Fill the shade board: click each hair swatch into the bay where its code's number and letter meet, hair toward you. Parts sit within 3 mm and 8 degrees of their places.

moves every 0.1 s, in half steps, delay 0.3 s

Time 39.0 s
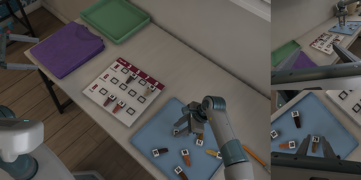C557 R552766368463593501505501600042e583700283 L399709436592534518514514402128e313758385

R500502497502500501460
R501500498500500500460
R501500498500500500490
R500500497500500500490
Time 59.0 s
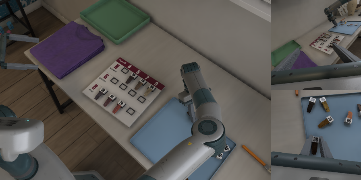C557 R578765383524588458413500451027e562683329 L399709436592534518514514402128e313758385

R401464555500444500500
R379474569500432500500
R363484578500424500500
R356492580500418500500
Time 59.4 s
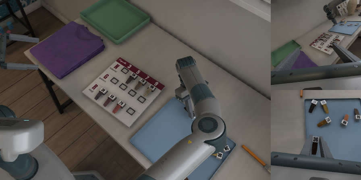C557 R573758386528588461419500442027e561679330 L399709436592534518514514402128e313758385

R355496582499416502500
R354498584500416503500
R351498584500416503500e428484557
R351498584502416501500
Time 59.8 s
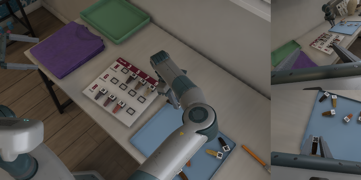C557 R554755398541587474446500416027e553675337 L399709436592534518514514402128e313758385

R350498583502416501500
R350498583502416501500
R351500584502416501500
R348502585502416501500
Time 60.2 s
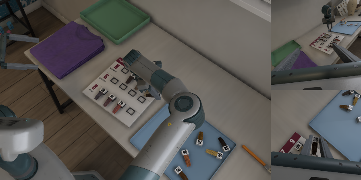C557 R532755412548588494488499401027e543673346 L399709436592534518514514402128e313758385

R348506585502416501500
R350510583502418501500
R365514574502426501500
R383518563502436501500
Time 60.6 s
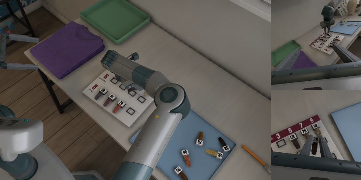C557 R509755425545588515532499405027e532672353 L399709436592534518514514402128e313758385

R411520548502450501500
R438522533502464501500
R463516518
hold
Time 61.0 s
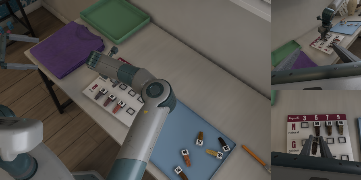C557 R487757438536588531567499426027e523675359 L399709436592534518514514402128e313758385

R493502503
hold
hold
hold
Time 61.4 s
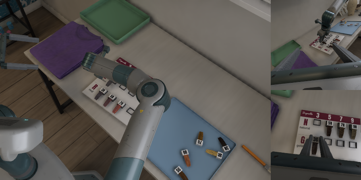C557 R480760442530588537578500437027e520678361 L399709436592534518514514402128e313758385

R501508496501498498500e497500500
R502516494
R502520494
R503520495
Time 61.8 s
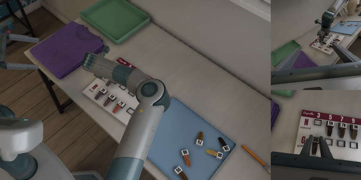C557 R479760442530588537578500437027e519678361 L399709436592534518514514402128e313758385

R502522497
R500522497
R500524497
R501526498
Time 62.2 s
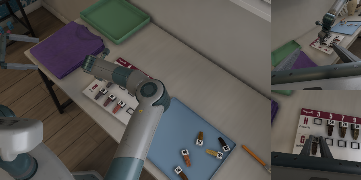C557 R480764442530588538578500438027e519679361 L399709436592534518514514402128e313758385

R502524497
R502522497
R502508497499500502500
R502496497
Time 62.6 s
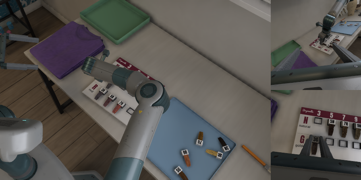C557 R479765442530587538578500438027e519680362 L399709435592534518514514402128e313758385

R501492496
hold
hold
hold
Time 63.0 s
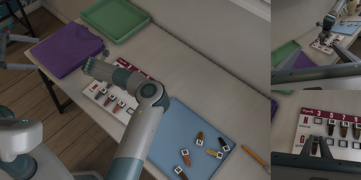C557 R479765442530587539578500438027e519680362 L399710436592534518514513402128e313758385

hold
R501494496500500500515
hold
R500494497
R501494498
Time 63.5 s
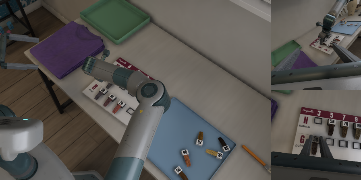C557 R479765442530587538578500438027e520680362 L399709436592534518514514402128e313758385

R500480500
R501464498
R508454489500498500500
R519454477500494500500
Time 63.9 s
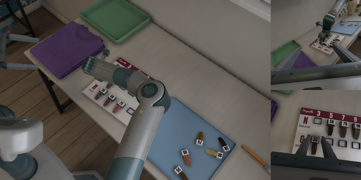C557 R480764442530587538578500438042e520680361 L399709436592534518514514402128e313758385

R535458456500488500500
R553462437500484500500
R575470413500478500500e607460431
R592478393500472500500e626462410
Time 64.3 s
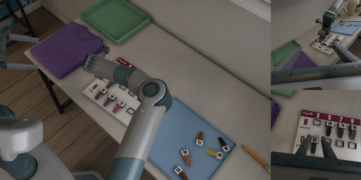C557 R481759441530587538579500439042e522676360 L399709436592534518514514402128e313758385

R602486378499468502500e640472390
R606494372499466502500e644482374
R608498370497466500500e639488363
R609500369497466500500e630494352
